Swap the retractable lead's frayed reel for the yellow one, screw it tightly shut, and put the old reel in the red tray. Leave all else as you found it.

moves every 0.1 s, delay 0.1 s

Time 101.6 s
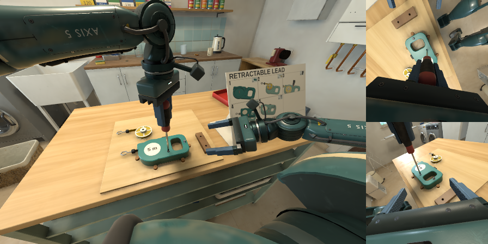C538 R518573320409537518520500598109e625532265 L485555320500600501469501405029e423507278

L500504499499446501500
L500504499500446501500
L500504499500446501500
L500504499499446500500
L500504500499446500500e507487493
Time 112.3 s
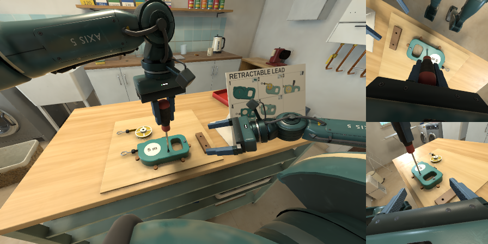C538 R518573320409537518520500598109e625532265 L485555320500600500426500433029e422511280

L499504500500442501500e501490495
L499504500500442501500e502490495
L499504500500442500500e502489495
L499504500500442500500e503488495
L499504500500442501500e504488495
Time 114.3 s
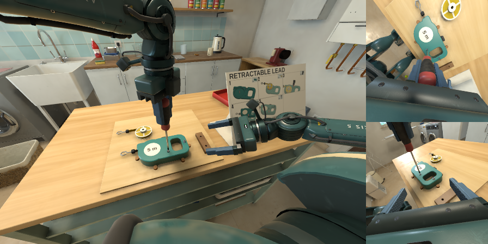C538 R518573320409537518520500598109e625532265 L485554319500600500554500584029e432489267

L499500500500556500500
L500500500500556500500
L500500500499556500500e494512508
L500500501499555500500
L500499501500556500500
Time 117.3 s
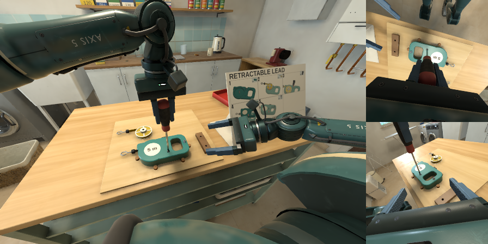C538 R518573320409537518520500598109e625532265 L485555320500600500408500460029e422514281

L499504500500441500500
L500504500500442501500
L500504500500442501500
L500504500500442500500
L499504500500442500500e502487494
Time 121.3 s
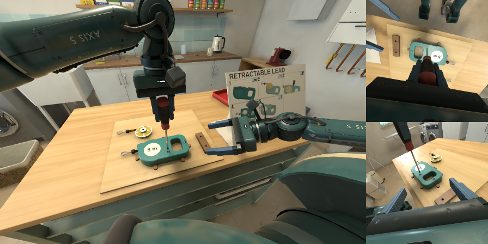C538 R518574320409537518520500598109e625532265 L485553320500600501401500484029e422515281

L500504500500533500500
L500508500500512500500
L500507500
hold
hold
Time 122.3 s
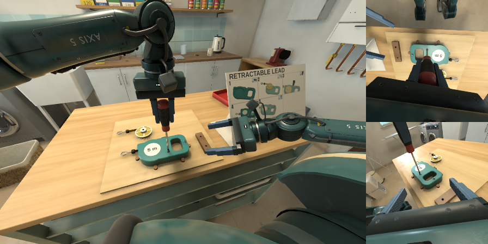C538 R518574320409537518520500598109e625532265 L485555320500600501402500480029e422513281

L500504501500442500500e501489495
L499504500500442500500
L500504500500442500500
L500504500500442500500
L500504500500442500500
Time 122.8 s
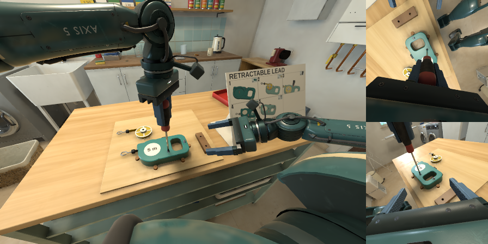C538 R518573320409537518520500598109e625532265 L485555320500600500471500404029e423506278

L500504500500442500500e504487493
L500504500500442500500e505485492
L500504500500442500500e506486493
L500504500500442501500e506487493
L500504500500442501500e508487493
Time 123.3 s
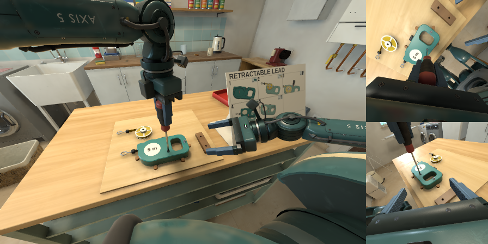C538 R518573320409537518520500598109e625532265 L485555320500600500570500428029e425499274

L500504500500442500500e508486492
L500504500500442500500e509486491
L500504500500442501500
L500504500500442501500
L500504500500443501500
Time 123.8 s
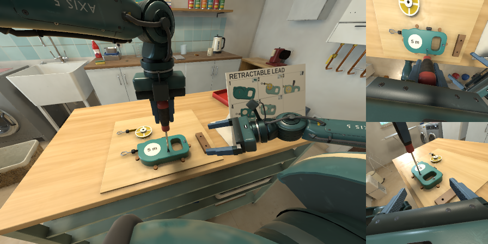C538 R518573320409537518520500598109e625532265 L485555320500600500596500527029e430492269

L500504500500442501500
L500504500500446501500
L500499500500470501500
L500495500500498500500
L499494500500525500500e496502502
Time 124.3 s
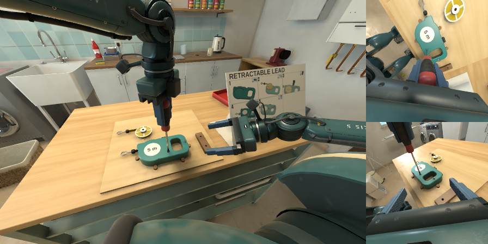C538 R518573320409537518520500598109e625532265 L485555319500600500539500592029e435486265

L499497500500545500500
L500499500500554500500
L500500500500556500500
L500500500500556500500
L500500500500556500500
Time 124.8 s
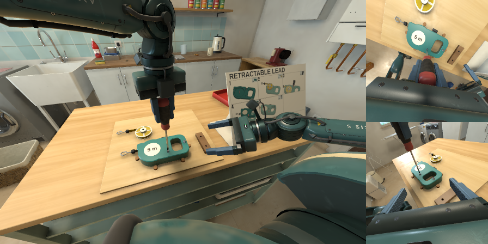C538 R518573320409537518520500598109e625532265 L485553319500600500593500538029e430491268

L500500501500556500500e492513508
L500500500499556500500
L500500500499556500500
L500500500500556500500
L500500500500555499500e495511506
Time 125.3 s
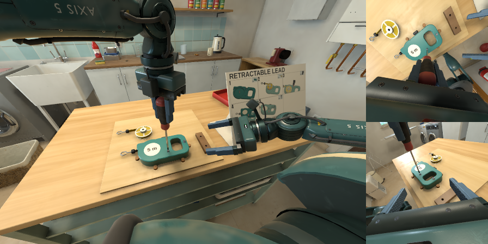C538 R518573320409537518520500598109e625532265 L485553319499600500571500430029e425500274

L500500500500556500500
L500500500500556500500
L501500500499556500500
L500500500499556500500
L500500500500556500500
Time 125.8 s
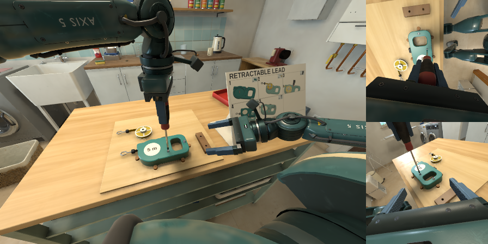C538 R518573320409537518520500598109e625532265 L485553319500600500485500401029e423505277

L500500500500556500500e499508504
L501500500500555500500
L501500500500556500500
L500500500500556500500
L500500500500556500500
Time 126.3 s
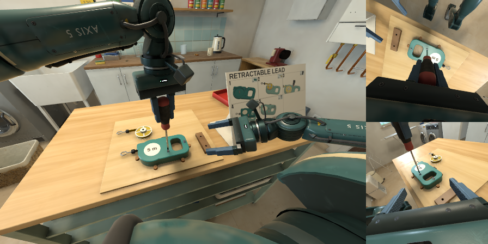C538 R518573320409537518520500598109e625532265 L485553320500600500406500465029e423511280

L500501500500552500500
L500505500500533500500
L500508500
L500506500
hold
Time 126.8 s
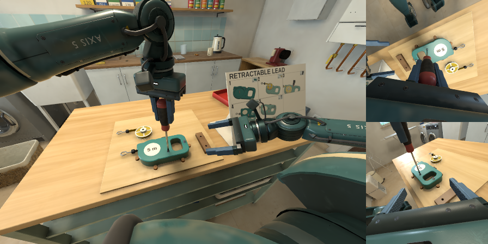C538 R518573320409537518520500598109e625532265 L485555320500600500406500534029e422516282

hold
L500504501500476500500e500494498
L500504501500452500500
L499504500500443500500
L499504500500442500500
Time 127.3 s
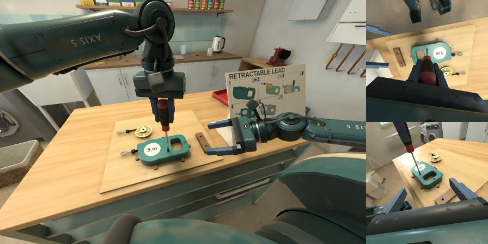C538 R518574320409537518520500598109e625532266 L485555320500600500400500490029e422513281

L500504501500443500500
L500504501500442501500
L500504500500442501500e502488495
L499504500500442500500e501487494
L499504500500442500500e501488494
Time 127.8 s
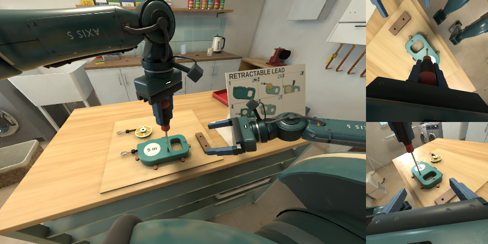C538 R518574320409537518520500598109e625532265 L485555320500600500460500408029e423507278

L500504500500442500500e503488494
L500504500500442501500
L500504500500442501500
L500504500500442500500
L500504500500442500500
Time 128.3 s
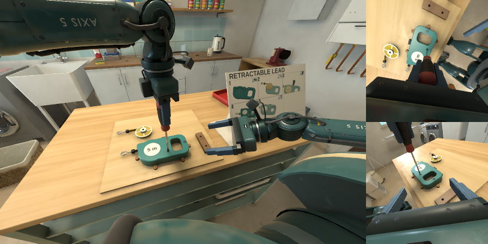C538 R518573320409537518520500598109e625532265 L485555320500600500553500415029e424502275

L500504500500442500500
L500504500500442501500e508484491
L500504500500442501500e510483490
L500504500500442501500
L500504500500442501500
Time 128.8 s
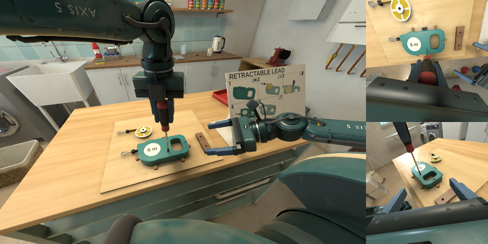C538 R518574320409537518520500598109e625532266 L485555320500600500600500506029e428494271

L500504500500442501500
L500504500500442501500
L500503500500447501500
L500499500500470501500
L499495500500497501500
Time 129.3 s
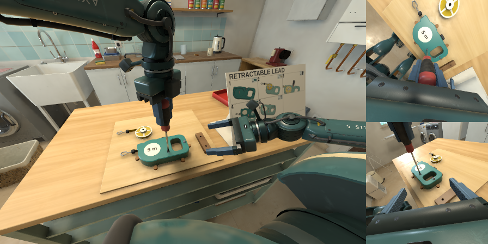C538 R518574320409537518520500598109e625532265 L485555320500600500546500589029e434488266

L499494500500525500500
L500497500500545499500e490508506
L500500500500554500500
L500500500500556500500
L499499500500556500500
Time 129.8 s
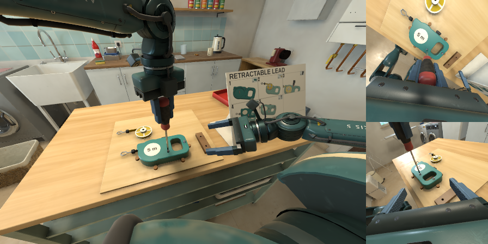C538 R518573320409537518520500598109e625532265 L485553319499600500583500556029e431490268

L499500501500556500500
L500500500500555500500
L500500500499556500500e494512507
L500500500499556500500
L501500501500556499500
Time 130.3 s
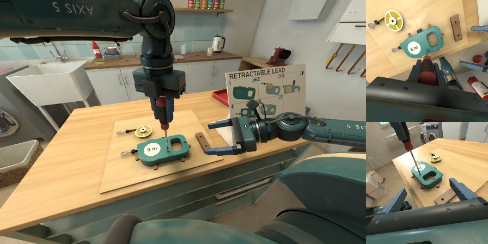C538 R518573320409537518520500598109e625532265 L484553319499600500590501456029e426498273

L500500501500555499500
L500500500500556500500
L500500500500556500500e498510505
L500500500500556500500
L500500500500556500500
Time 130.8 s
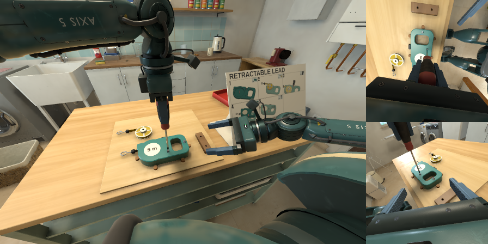C538 R518573320409537518520500598109e625532265 L485553320500600500506500400029e423505277

L500500500500556500500
L500500500500556500500
L501500500500556500500
L501500500500556501500
L501500500500556501500e501506503
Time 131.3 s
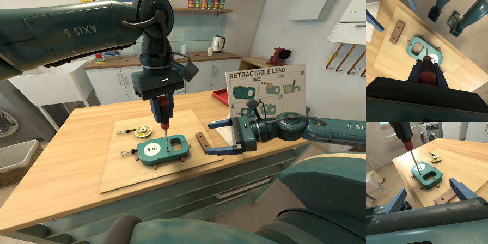C538 R518573320409537518520500598109e625532265 L485553320500600500411500455029e423512280

L500500500500556500500
L500501499499552500500
L500505500500533500500
L501508500
L500506500
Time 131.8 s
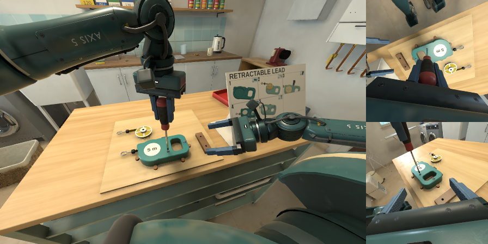C538 R518573320409537518520500598109e625532265 L485555320500600500406500534029e422516282

hold
hold
L500504501499477500500
L499504501500454500500
L500504500500445501500
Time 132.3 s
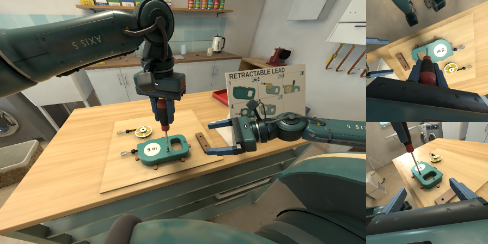C538 R518573320409537518520500598109e625532265 L485555320500600500402500522029e422516282

L500504500500444501500e500490496
L499504500500444500500e499489495
L499504500500444500500e500490495
L500504500500443500500e501491496
L500504500500443500500e502490496
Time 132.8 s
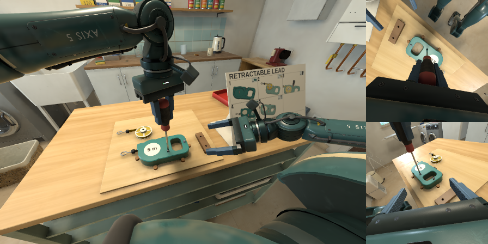C538 R518573320409537518520500598109e625532265 L485555320500600500431500428029e422510280

L500504500500444500500e502490496
L500504500500444500500e502490495
L500504500500444500500e502489495
L500504500500443500500e503488494
L500504500500443500500
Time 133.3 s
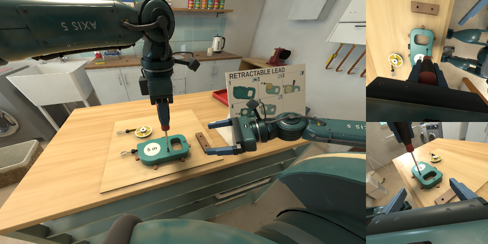C538 R518573320409537518520500598109e625532265 L485555320500600500537500407029e424503276

L500504500500444500500
L500504500500444500500
L500504500500444501500
L500504500500443501500e508485492
L500504500500443501500e509485491
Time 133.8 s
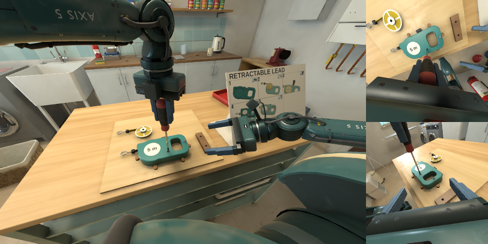C538 R518573320409537518520500598109e625532265 L485554320500600500597500475029e426498273

L500504500500444501500e510486491
L500504500500444501500e511486491
L500504500500443501500e512486491
L500504500500443501500e513487490
L500504500500444500500e514488490
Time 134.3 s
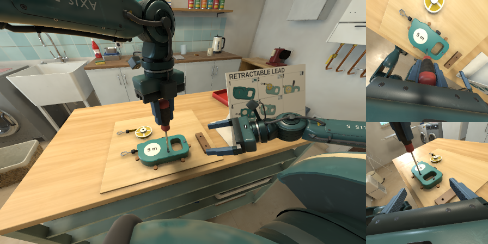C538 R518574320409537518520500598109e625532266 L485555320500600500562500578029e432489267

L500504500500444500500
L500504500500443501500
L500503500500448501500
L499499500500470501500
L499494500500494500500
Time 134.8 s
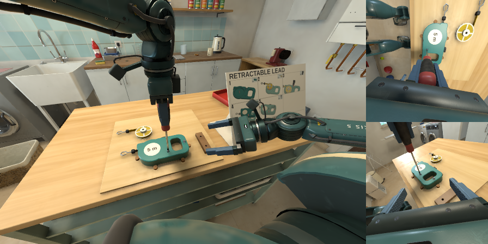C538 R518573320409537518520500598109e625532265 L485554320500600500477500597029e439484263

L499493500
L500496500500501501500
hold
L500500500500500500500
L499498500
